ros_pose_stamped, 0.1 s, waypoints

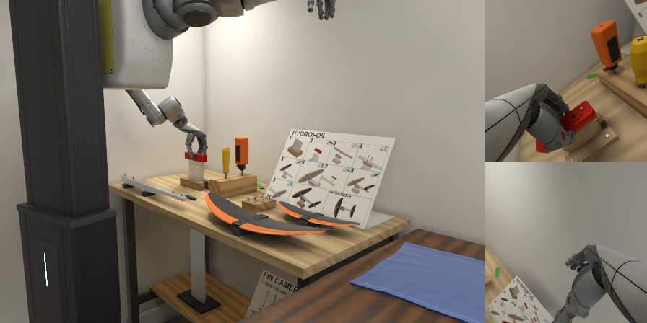R 603 -310 661, 0 0 -100, 100 0 0, 104, tips 9 -10 133, 25 112 135, 7 113 135, -11 113 131. L 609 220 140, -1 -1 -100, -96 28 0, 25, tips 15 -30 134, 25 -71 135, 7 -71 135, -11 -70 131. Base. Camera -598 -841 391, 81 55 -17, 56 -83 0
right_pose: {position: {x: 0.6034, y: -0.3104, z: 0.6608}, orientation: {x: -0.707, y: -0.707, z: 0.001, w: 0.001}}
right_gripper: {position: 0.1037}
right_thumb: {thumb_x: 0.0088, thumb_y: -0.0100, thumb_z: 0.1331}
right_index: {index_x: 0.0249, index_y: 0.1122, index_z: 0.1349}
right_middle: {middle_x: 0.0065, middle_y: 0.1127, middle_z: 0.1353}
right_ring: {ring_x: -0.0114, ring_y: 0.1131, ring_z: 0.1313}
left_pose: {position: {x: 0.6090, y: 0.2197, z: 0.1398}, orientation: {x: 0.600, y: -0.800, z: 0.002, w: 0.006}}
left_gripper: {position: 0.0249}
left_thumb: {thumb_x: 0.0152, thumb_y: -0.0299, thumb_z: 0.1340}
left_index: {index_x: 0.0247, index_y: -0.0713, index_z: 0.1350}
left_middle: {middle_x: 0.0066, middle_y: -0.0708, middle_z: 0.1355}
left_ring: {ring_x: -0.0108, ring_y: -0.0701, ring_z: 0.1313}
base: {forward: 0.0000, left: 0.0000, turn_left: 0.000}

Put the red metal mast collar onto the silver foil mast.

right_pose: {position: {x: 0.6032, y: -0.3108, z: 0.6609}, orientation: {x: -0.707, y: -0.707, z: 0.000, w: 0.001}}
right_thumb: {thumb_x: 0.0088, thumb_y: -0.0099, thumb_z: 0.1331}
left_pose: {position: {x: 0.6086, y: 0.2195, z: 0.1292}, orientation: {x: 0.602, y: -0.799, z: -0.001, w: 0.000}}
left_gripper: {position: 0.0109}
left_thumb: {thumb_x: 0.0168, thumb_y: -0.0500, thumb_z: 0.1283}
left_index: {index_x: 0.0236, index_y: -0.0605, index_z: 0.1320}
left_middle: {middle_x: 0.0064, middle_y: -0.0647, middle_z: 0.1334}
left_ring: {ring_x: -0.0112, ring_y: -0.0664, ring_z: 0.1301}
base: {forward: 0.0005, left: -0.0005, turn_left: 0.001}
